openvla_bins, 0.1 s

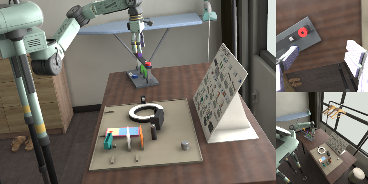R 10 -225 1843, 12 91 39, -27 41 -87, 96. Base. Camera 1497, -11 -92 -38

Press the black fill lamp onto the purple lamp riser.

130 138 111 128 128 128 204 128 128 128
